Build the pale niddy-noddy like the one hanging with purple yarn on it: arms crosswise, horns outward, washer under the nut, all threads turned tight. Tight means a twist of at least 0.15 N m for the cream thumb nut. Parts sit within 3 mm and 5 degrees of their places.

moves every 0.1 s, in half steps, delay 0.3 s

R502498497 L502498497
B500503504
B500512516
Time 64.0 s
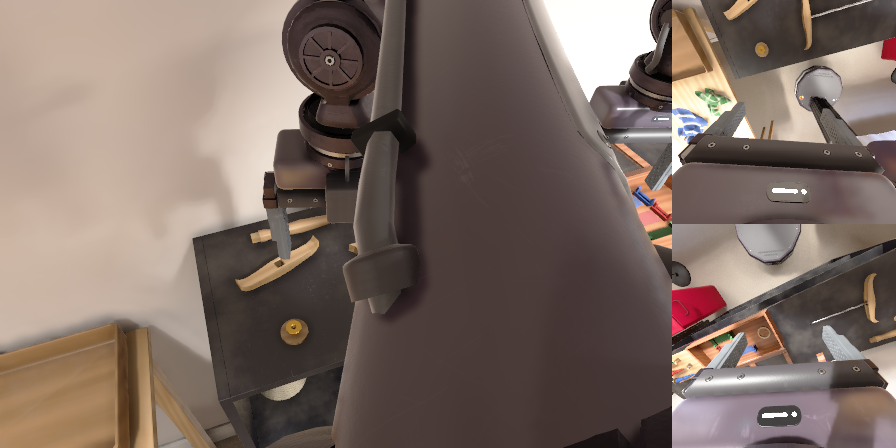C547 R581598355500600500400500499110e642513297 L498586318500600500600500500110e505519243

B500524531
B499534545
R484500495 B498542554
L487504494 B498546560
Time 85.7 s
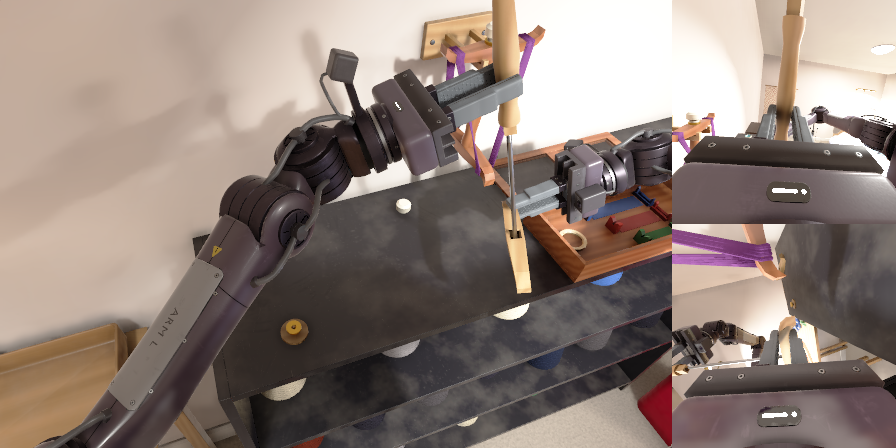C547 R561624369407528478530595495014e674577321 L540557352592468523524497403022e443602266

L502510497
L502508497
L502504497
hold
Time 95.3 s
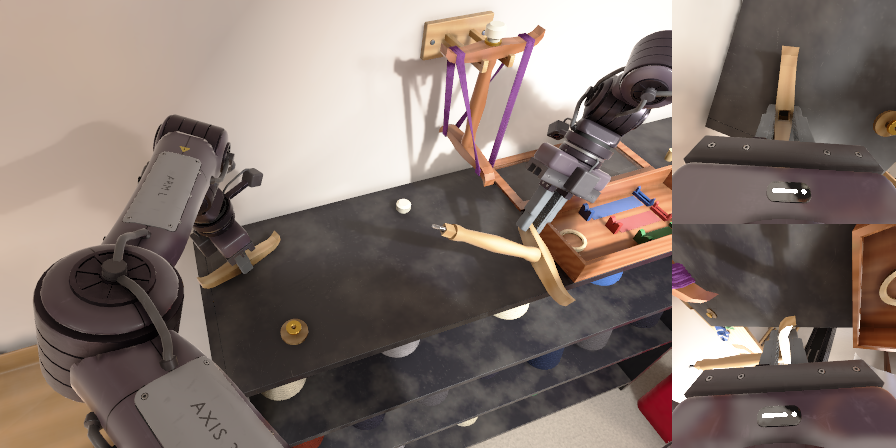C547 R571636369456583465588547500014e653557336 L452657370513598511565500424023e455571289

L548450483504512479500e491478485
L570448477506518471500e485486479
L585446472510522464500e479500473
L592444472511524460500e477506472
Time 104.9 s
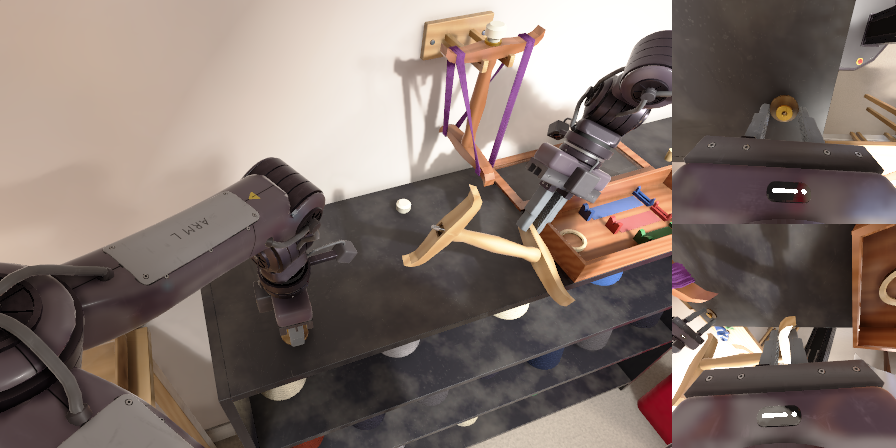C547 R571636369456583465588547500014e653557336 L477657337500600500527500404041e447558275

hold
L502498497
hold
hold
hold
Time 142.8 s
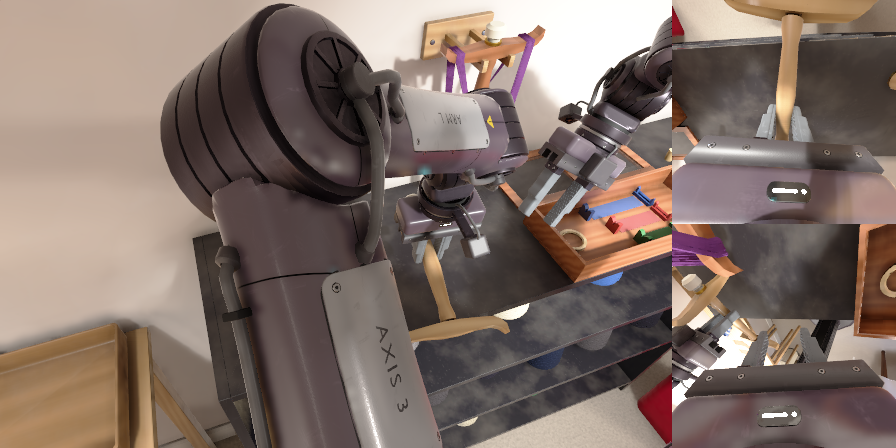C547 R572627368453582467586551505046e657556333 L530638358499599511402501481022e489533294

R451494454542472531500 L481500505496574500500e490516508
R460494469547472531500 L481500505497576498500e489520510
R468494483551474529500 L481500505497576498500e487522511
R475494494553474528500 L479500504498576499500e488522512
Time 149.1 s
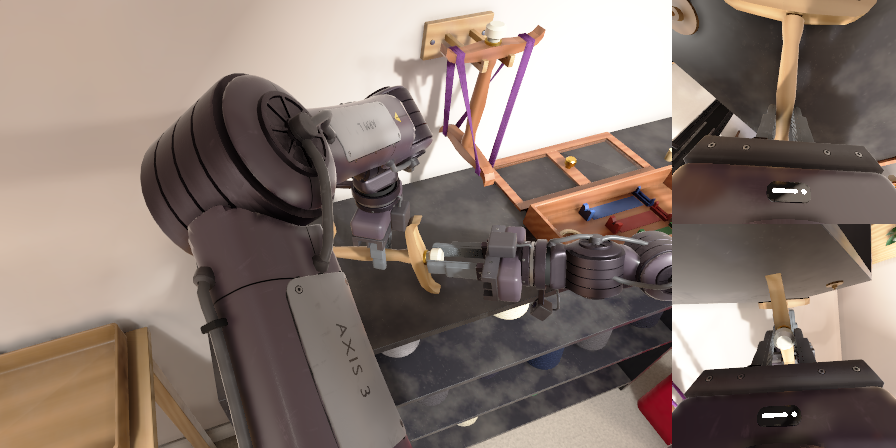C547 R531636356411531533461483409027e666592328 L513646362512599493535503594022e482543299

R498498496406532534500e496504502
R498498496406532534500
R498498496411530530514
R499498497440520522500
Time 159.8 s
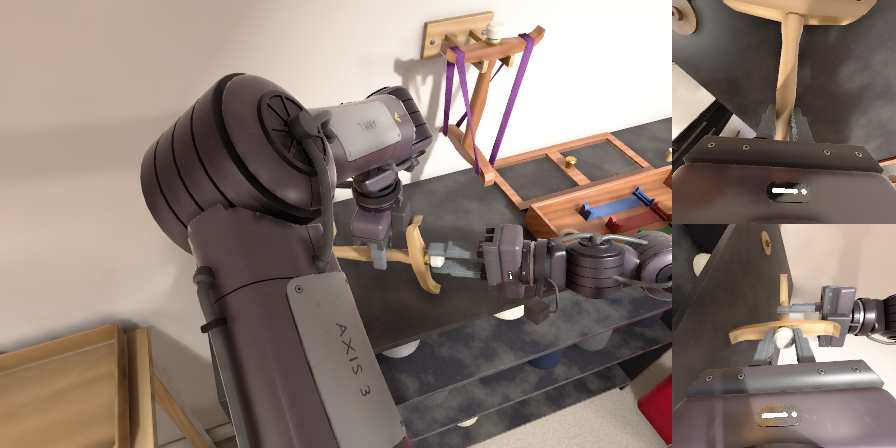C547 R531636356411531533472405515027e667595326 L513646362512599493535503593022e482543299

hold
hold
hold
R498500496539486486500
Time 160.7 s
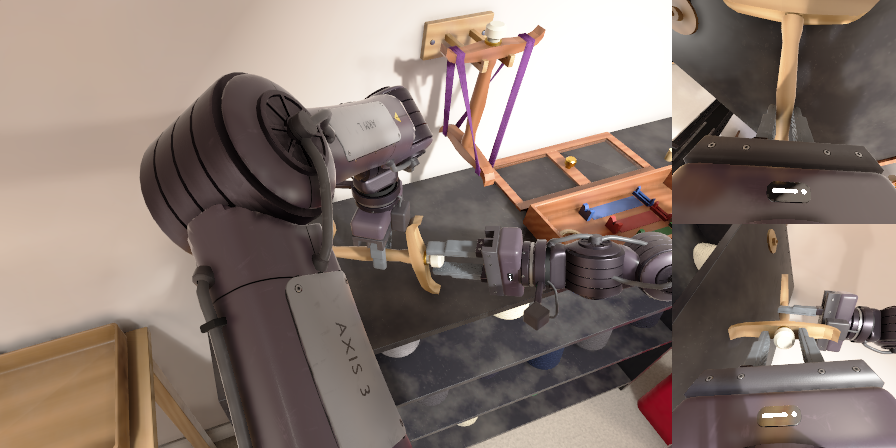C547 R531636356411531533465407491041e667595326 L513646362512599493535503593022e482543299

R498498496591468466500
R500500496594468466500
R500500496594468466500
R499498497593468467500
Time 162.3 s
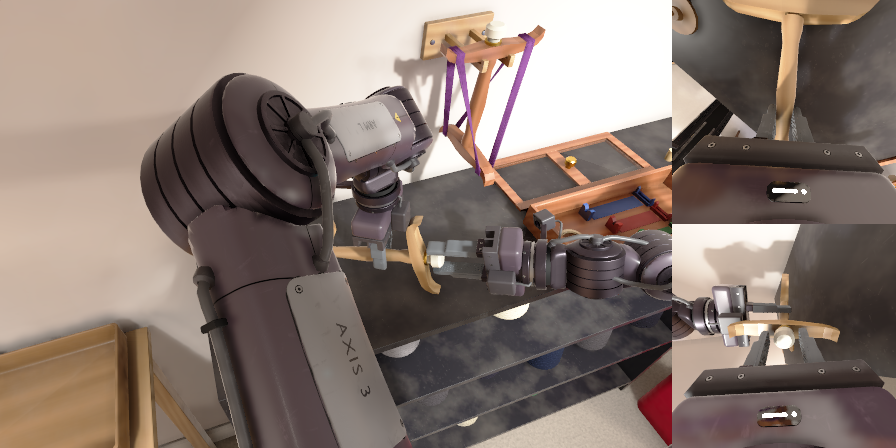C547 R531636356411531533536593510041e664588330 L514646362512599493535503593022e482543299

R498498496594468466500e488486512
R498498496591468466500
R499498497591468466500
R499500497593468467500
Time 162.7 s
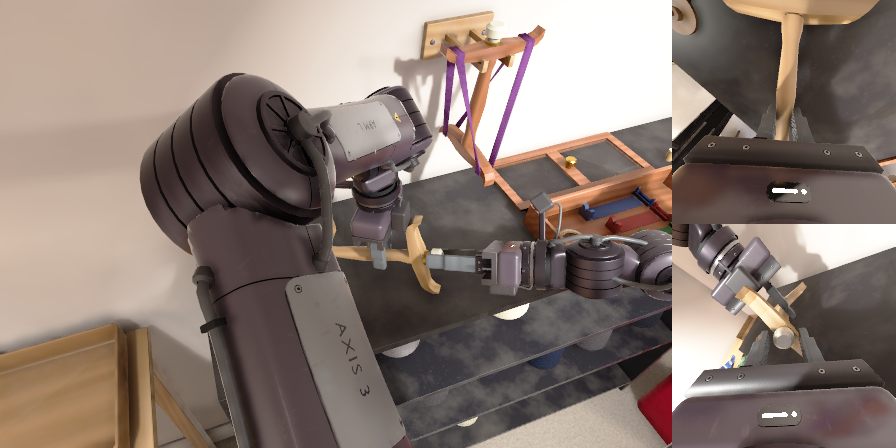C547 R531636356411531532545558568041e664586331 L513646362512599493535503593022e482543299

R499500497593468467500
R499498497587470469460e489486510
R499498495560480478460
R498498496530490490460
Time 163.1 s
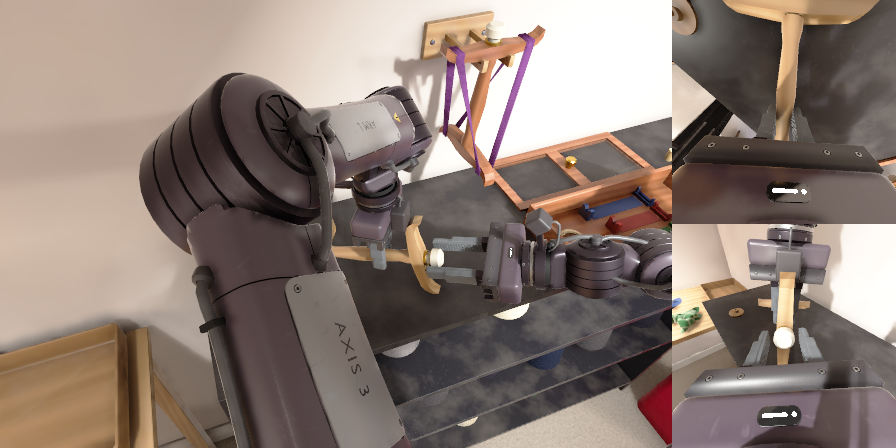C547 R531636356411531532530488595041e663584332 L513646362512599493535503593022e482543299

R498500496510496495500
R499498497503498499466
R500498496500500500500
hold
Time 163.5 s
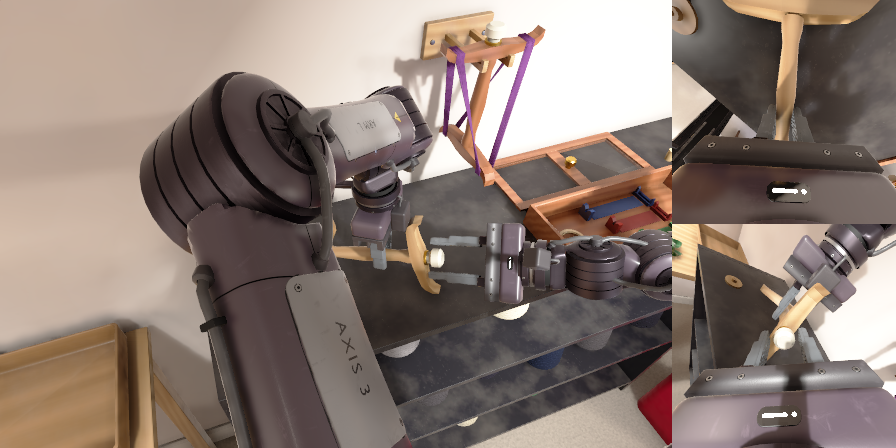C547 R531636356411531533506436577034e662582333 L513646362512599493535503593022e482543299

hold
L498498496
hold
hold
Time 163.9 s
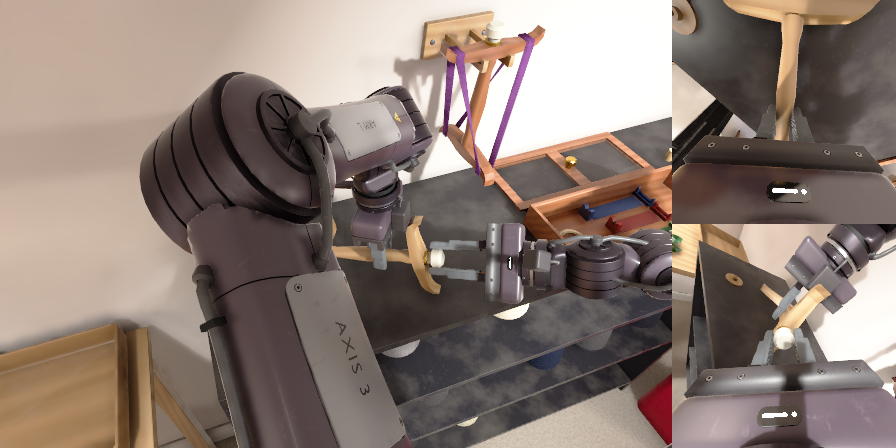C547 R531636356411531533505435576028e662582333 L514646362512599493536503593022e482543299

hold
hold
hold
R501500498
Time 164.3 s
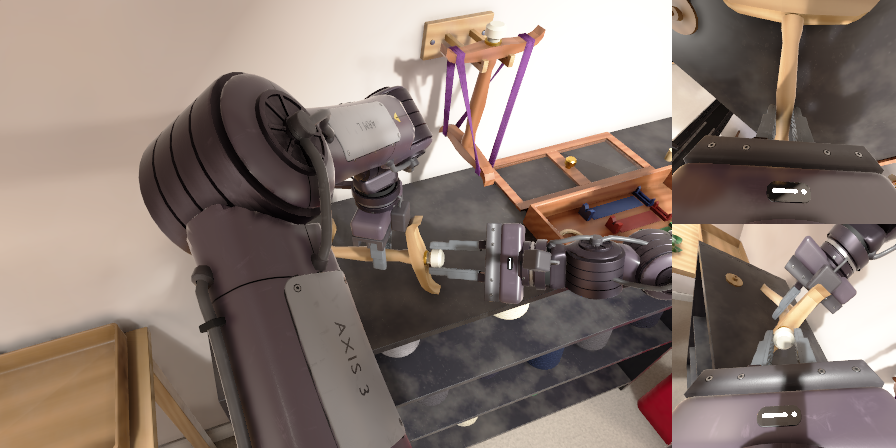C547 R531636356411531533505435576027e662582333 L513646362512599493535502593022e482543299

hold
hold
hold
R500498496458514514500
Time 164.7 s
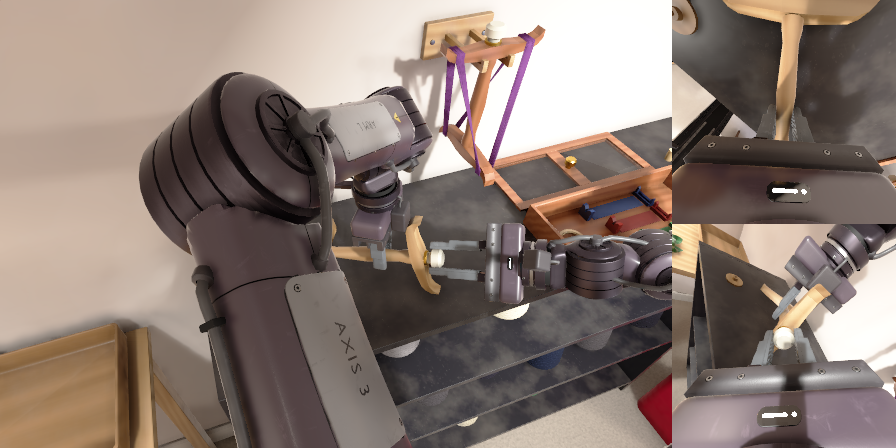C547 R531636356411531533505435576028e662582333 L513646362512599493535502593022e482543299

R500498496418528530500
R499498497406534534500
R499498497404534535500e500506500
R499498497404534535500
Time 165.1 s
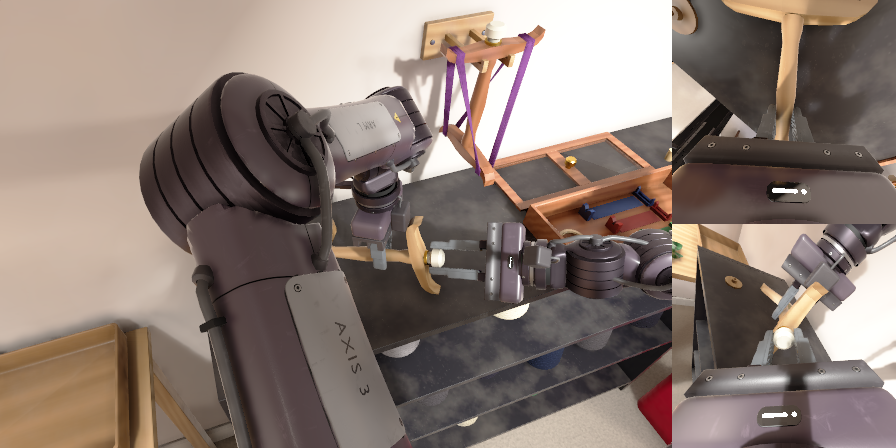C547 R531636356411531533507439579028e662582333 L513646362512599493535503594022e482543299

R498498496404534535500
R499498497404534535500
R500498496404534535500
R500498496404534535500
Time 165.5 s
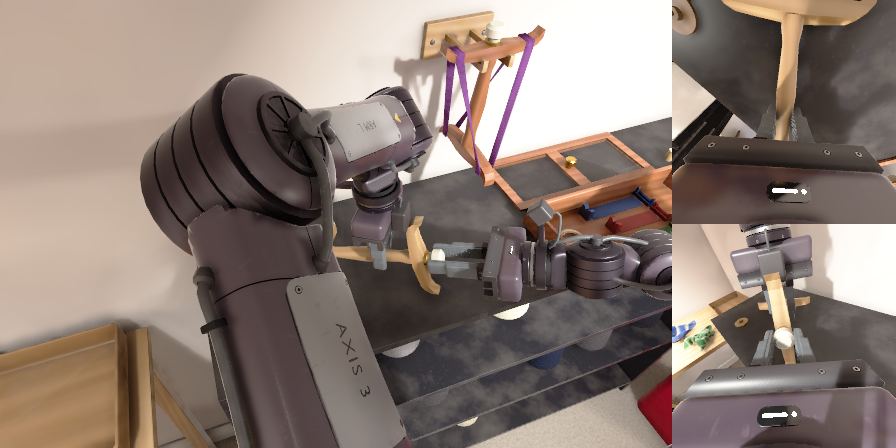C547 R531637356411531532539520590027e663585332 L514646362512599493536503593022e482543299

R499498497404534535500e497506501
R499498497404534535500
R499498497404534535500
R499498497404534535500
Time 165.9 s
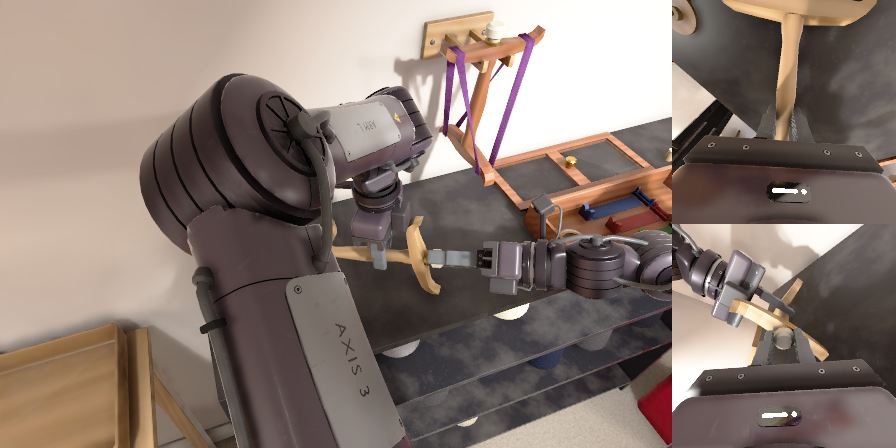C547 R531636356411531532544576548027e665588330 L514646362512599493536503593022e482543299

R500498496404534535500
R500498496404534535500e500504500
R499498497404534535500
R499498497404534535500
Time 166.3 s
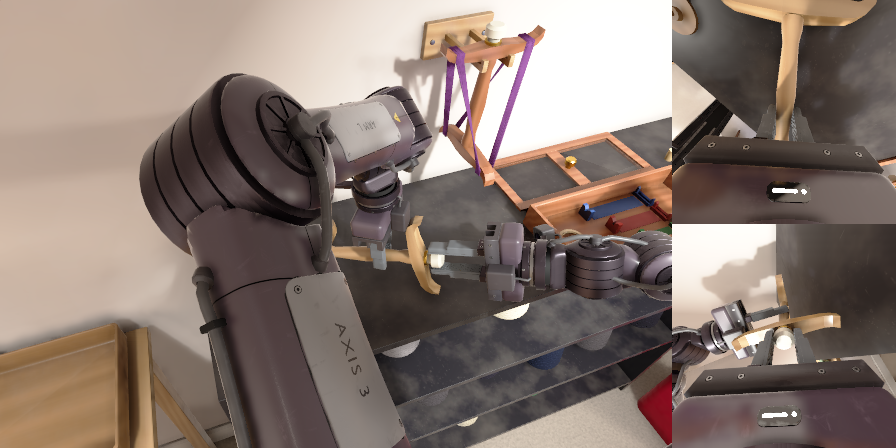C547 R531636356411531533518591463027e665589329 L513646362512599493536503593022e482543299

R499498497404534535500
R499498497404534535500
R500498496404534535500
R500498496404534535500e497502501
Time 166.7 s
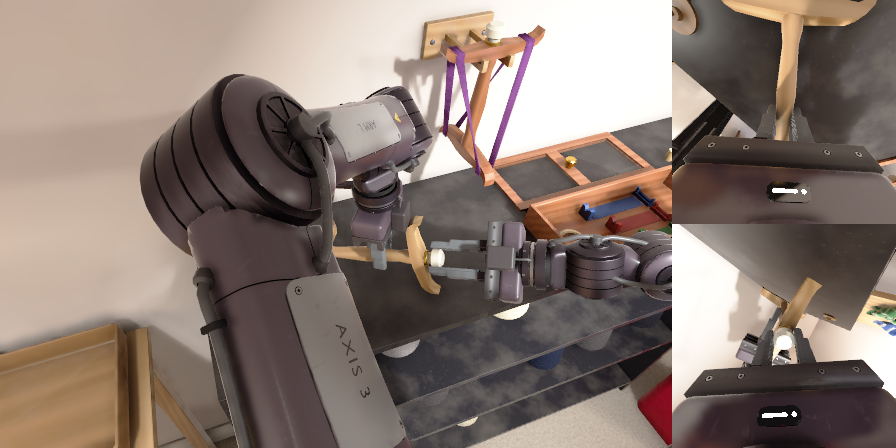C547 R531636356411531533486551415027e666591329 L513646362512599493536503593022e482544299

R499498497406532534500
R499498497424526529500
R499500497443520521500
R500498496452518517500
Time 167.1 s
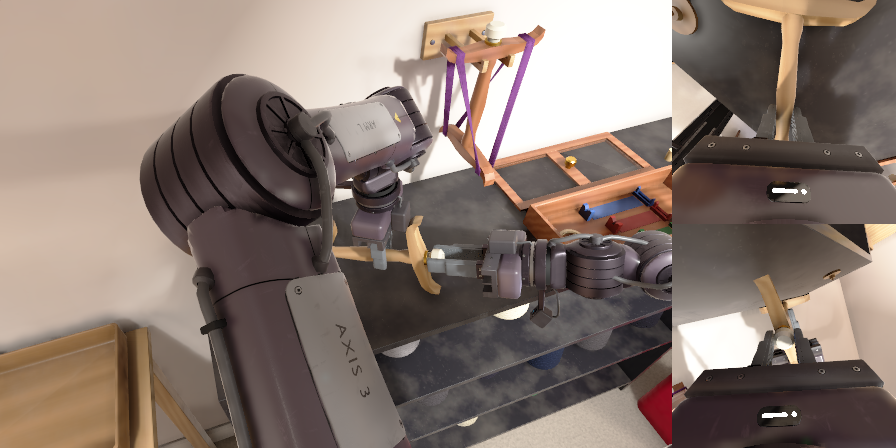C547 R531636356411531533457466416027e666593328 L514646362512599493536503593022e482543299

R500498496455516517500
R499498497455516517500
R499498497455516517500
R499498497455516517500
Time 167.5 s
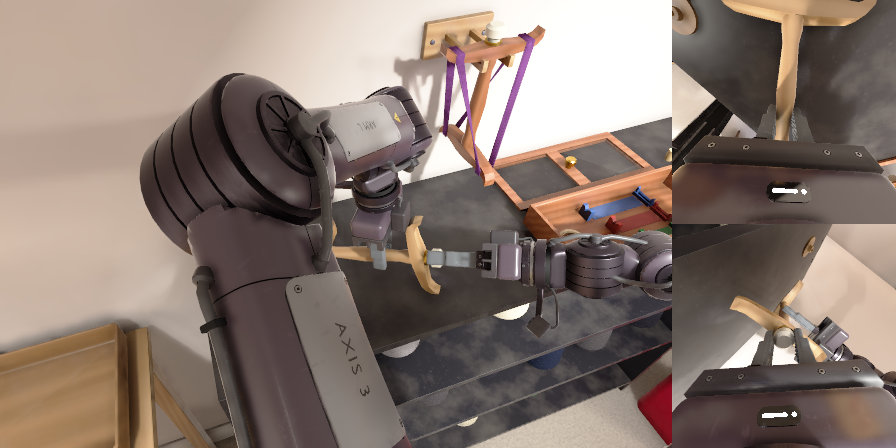C547 R531636356411531532456424451027e666594327 L514646362512599493535503593022e482543299

R499500497455516517500
R499498497455516517500
R500498496456516515514e498498503
R500498496468512511500
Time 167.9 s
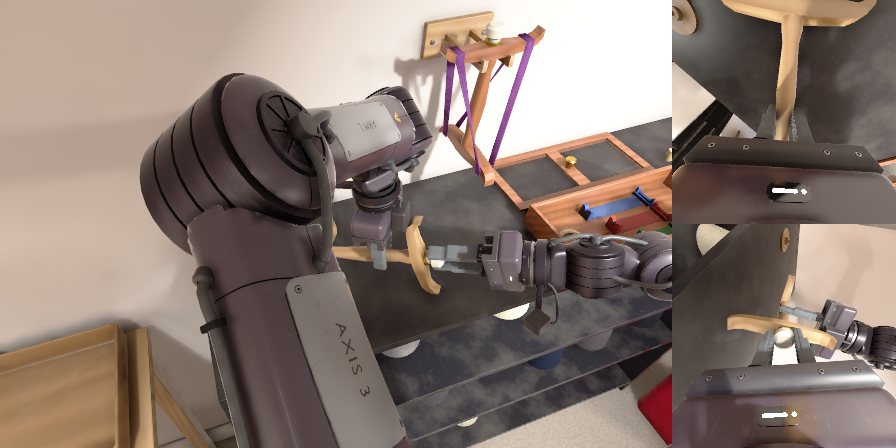C547 R531636356411531532463408486027e667595326 L513646362512599493535503593022e482543299

R499498497481508507500
R499498497491504504500
hold
hold
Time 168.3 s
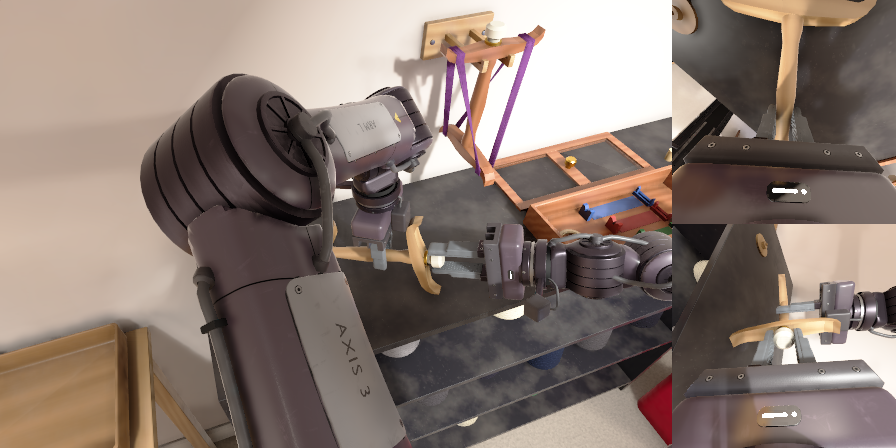C547 R531636356411531532474405519027e667595326 L514646362512599493535503593022e482544299

hold
hold
R499500497543486484500
R499500497583472468500
R498498496596466465500
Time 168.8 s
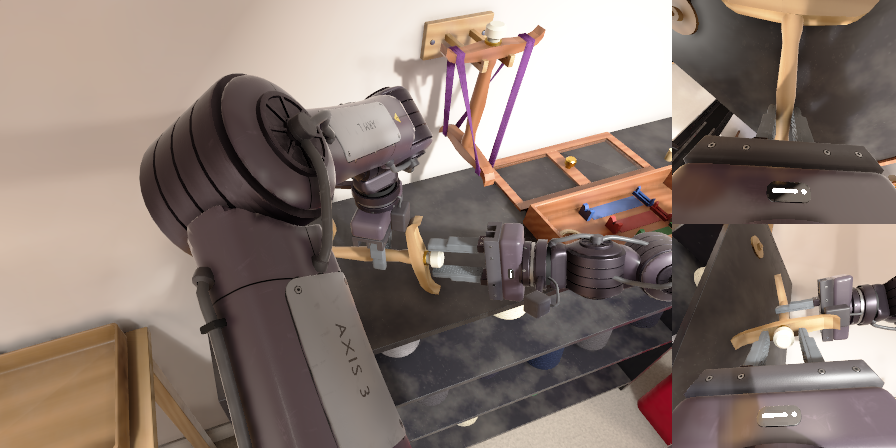C547 R531636356411531533476406524041e667595326 L513646362512599493535503593022e482543299

R499498495596466465500
R499498497596466465500e495488509
R499500497596466465500
R499498497596466465500
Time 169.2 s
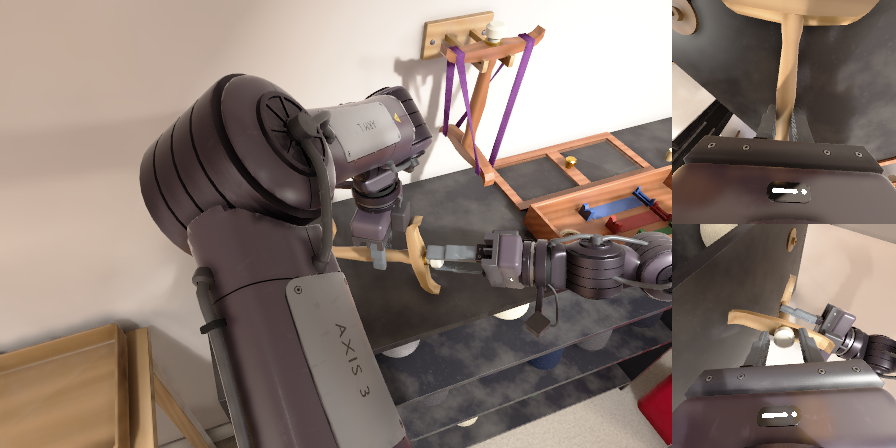C547 R531636356411531533458417463041e667595326 L513646362512599493535503593022e482543299

R499498497596466465500
R498500496596468465500
R498500496596468465500e494490510
R499498497597466463500
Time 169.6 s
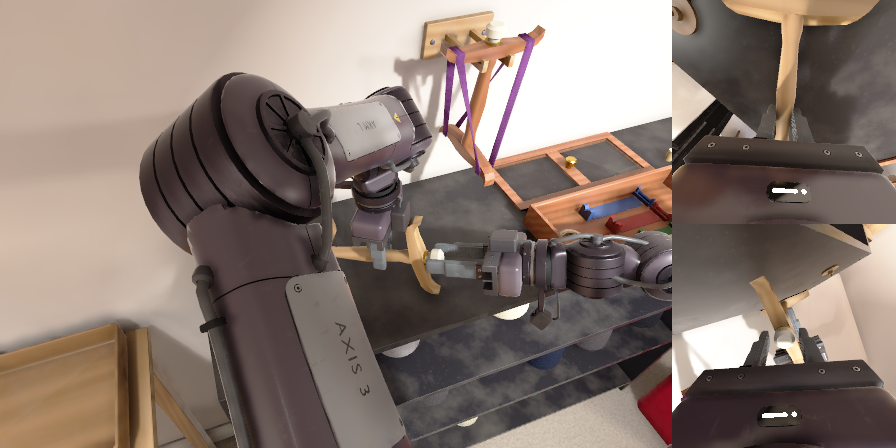C547 R531636356411531532460478411041e666593327 L513646362512599493535503593022e482543299

R499498497597466463500
R499498497596466465500
R500498496596466465500
R499498497596466465500e491486511
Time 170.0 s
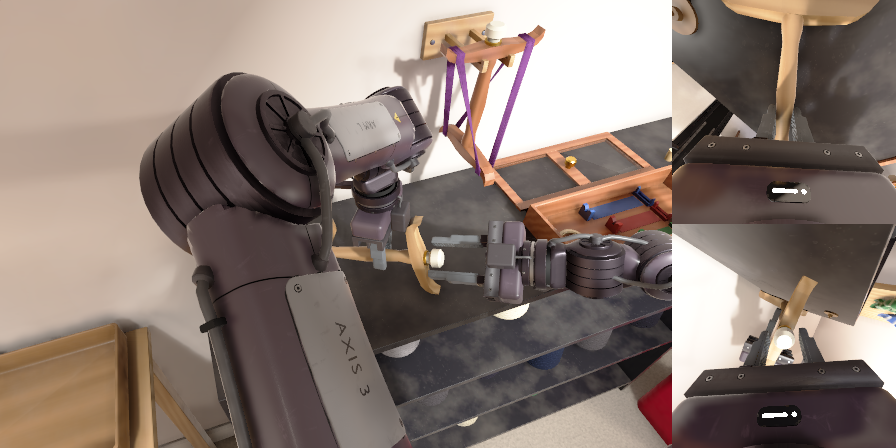C547 R531637356411532533488553416041e666591328 L513646362512599493535503593022e482543299

R498498496598466466500
R498500496598466466500
R499500497596468465500
R499498497596468465500
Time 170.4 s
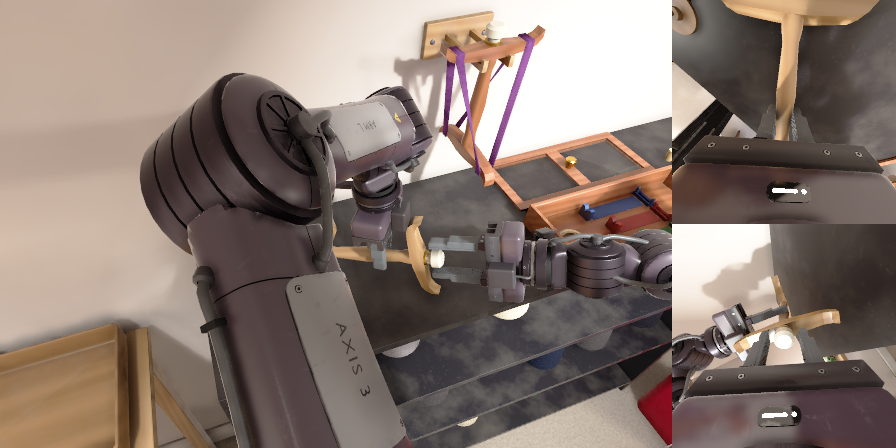C547 R531636356411531532524594475041e665589329 L514646362512599493535503593022e482543299

R499498495596466465500
R498498496596466465500e491486511
R499498497596466465500
R499498497596466465500
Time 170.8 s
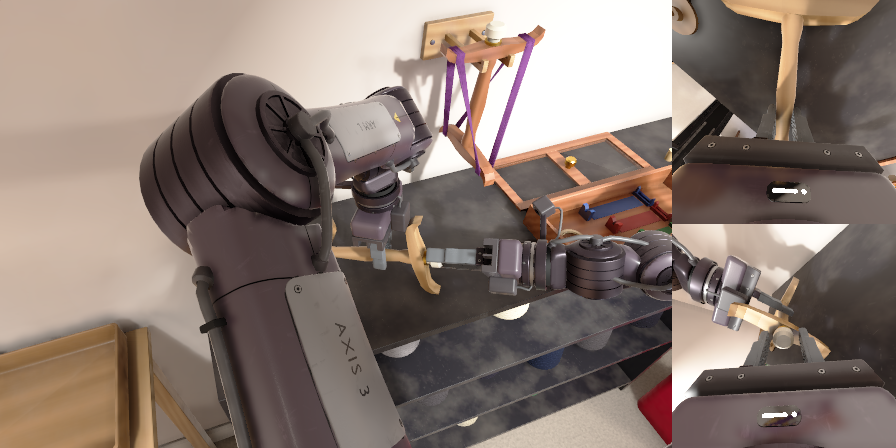C547 R531637356411531533544575549041e664587330 L513646362512599493535503593022e482543299

R500500496591468466460
R499498497563478478460
R499498497530490490460
R498498496511496497500
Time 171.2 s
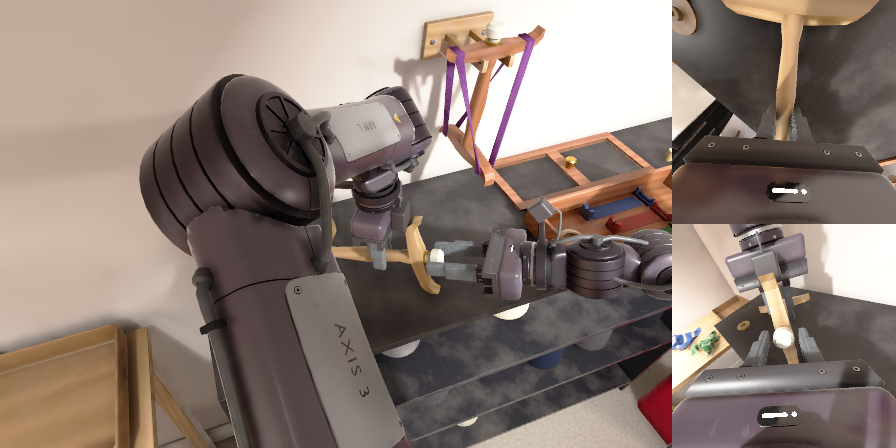C547 R531636356411531533537509593041e664585331 L513646362512599493535503593022e482544299

R498498496503500499465
hold
hold
hold
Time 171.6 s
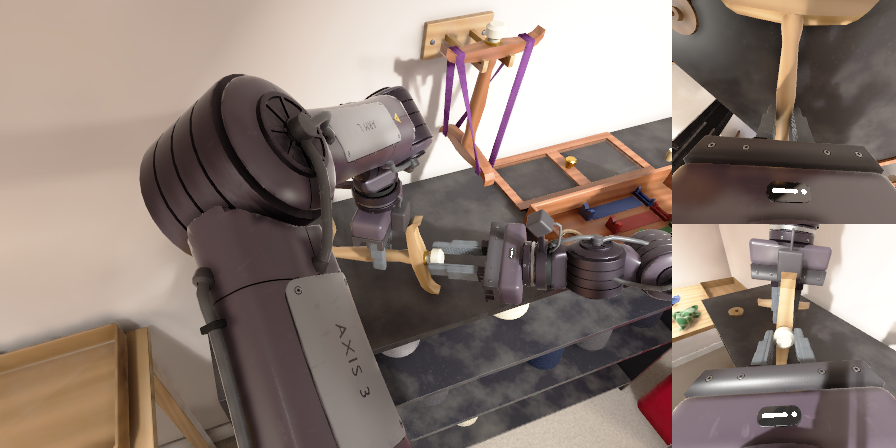C547 R531636356411531533529485594028e663584332 L513646362512599493535503593022e482544299

R499500497
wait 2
R499498497477508507500
R499498497453516516500e496500502
R499500497445520520500
R498500496446520519500
R499500497446518519500
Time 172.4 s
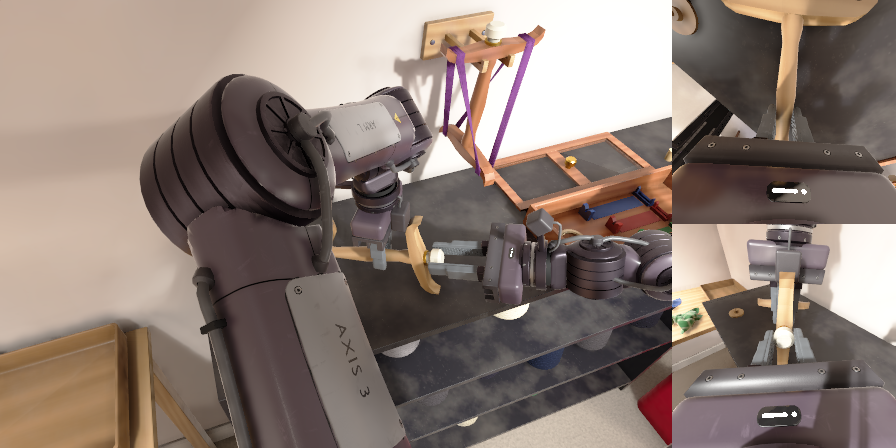C547 R531636356411531533531488594027e663585332 L513646362512599493535503593022e482544299

R499498497446518519500
R499498497446518519500
R498498496446520519500
R498500496448520520500e495502504
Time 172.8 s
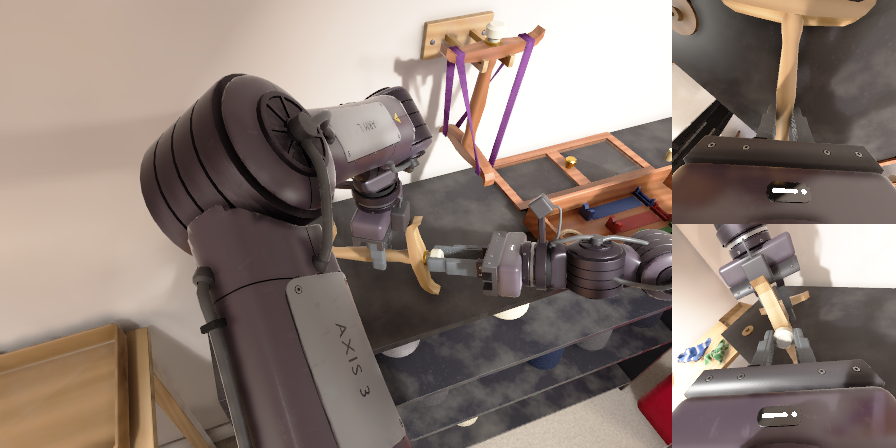C547 R531636356411531532543537583027e664586331 L513646362512599493535503593022e482543299

R498500496448518520500
R499498497446518519500
R499498497446520519500
R499498497446520519500
